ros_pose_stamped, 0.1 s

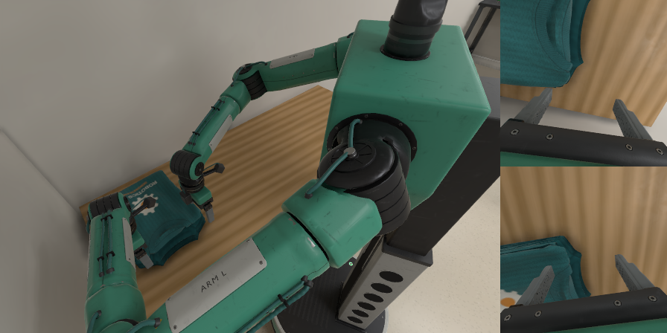R 494 144 172, 0 0 -100, -91 42 0, 94. L 589 340 172, 0 1 -100, -90 43 0, 94. Base. Camera 121 537 884, 30 -63 -72, -92 -38 -5
right_pose: {position: {x: 0.4945, y: 0.1439, z: 0.1720}, orientation: {x: 0.537, y: -0.844, z: 0.001, w: 0.001}}
right_gripper: {position: 0.0944}
left_pose: {position: {x: 0.5892, y: 0.3398, z: 0.1724}, orientation: {x: -0.533, y: 0.846, z: 0.003, w: 0.001}}
left_gripper: {position: 0.0943}
base: {forward: 0.0000, left: 0.0000, turn_left: 0.000}

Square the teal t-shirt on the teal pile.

right_pose: {position: {x: 0.5030, y: 0.1358, z: 0.2030}, orientation: {x: 0.537, y: -0.843, z: 0.002, w: 0.003}}
right_gripper: {position: 0.1014}
left_pose: {position: {x: 0.5987, y: 0.3319, z: 0.2031}, orientation: {x: -0.533, y: 0.846, z: 0.003, w: 0.002}}
left_gripper: {position: 0.1013}
base: {forward: 0.0000, left: 0.0000, turn_left: 0.001}
